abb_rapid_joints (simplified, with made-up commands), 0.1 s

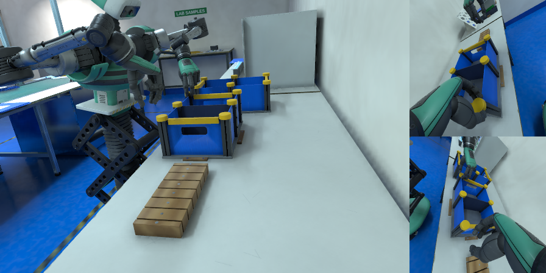R joints 109 87 -89 96 123 -81 -57, 446 -386 1008, -1 -1 -100, 38 92 -1, 21, tips 15 28 125, 24 64 126, 7 65 125, -10 40 66, -21 39 60. L joints 115 44 -103 132 70 -53 48, 385 -10 943, 0 0 -100, -65 76 0, 28, tips 15 -24 124, 24 -65 125, 6 -69 125, -10 -43 56, -22 -42 51. Torso joints 214. Base. Camera 917 -1054 1184, -39 85 -35, 92 38 -10
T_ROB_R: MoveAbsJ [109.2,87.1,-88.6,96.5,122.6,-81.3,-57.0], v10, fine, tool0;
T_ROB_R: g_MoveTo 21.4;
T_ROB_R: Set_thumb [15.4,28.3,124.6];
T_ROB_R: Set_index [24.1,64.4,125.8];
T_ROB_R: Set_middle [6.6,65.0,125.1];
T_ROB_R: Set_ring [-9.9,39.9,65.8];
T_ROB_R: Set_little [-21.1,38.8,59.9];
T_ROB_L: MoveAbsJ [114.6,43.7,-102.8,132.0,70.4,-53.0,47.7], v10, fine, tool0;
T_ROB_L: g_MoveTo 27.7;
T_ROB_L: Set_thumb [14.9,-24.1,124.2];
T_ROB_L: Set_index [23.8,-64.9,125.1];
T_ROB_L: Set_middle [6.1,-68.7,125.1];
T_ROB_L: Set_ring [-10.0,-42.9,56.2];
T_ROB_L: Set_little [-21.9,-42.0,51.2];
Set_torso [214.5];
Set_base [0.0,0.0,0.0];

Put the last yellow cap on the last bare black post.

T_ROB_R: MoveAbsJ [109.2,87.1,-88.6,96.4,122.6,-81.3,-57.0], v10, fine, tool0;
T_ROB_R: g_MoveTo 22.0;
T_ROB_R: Set_thumb [15.5,28.0,124.7];
T_ROB_R: Set_middle [6.6,64.4,125.1];
T_ROB_R: Set_ring [-10.0,40.0,65.8];
T_ROB_R: Set_little [-20.9,39.2,59.6];
T_ROB_L: MoveAbsJ [114.5,43.7,-102.9,132.0,70.4,-53.1,47.7], v10, fine, tool0;
T_ROB_L: g_MoveTo 12.8;
T_ROB_L: Set_thumb [14.9,-26.6,123.7];
T_ROB_L: Set_index [23.8,-63.9,124.1];
T_ROB_L: Set_middle [6.1,-67.7,124.6];
T_ROB_L: Set_ring [-10.1,-43.2,56.1];
T_ROB_L: Set_little [-21.3,-41.1,51.4];
Set_base [0.0,0.1,0.0];
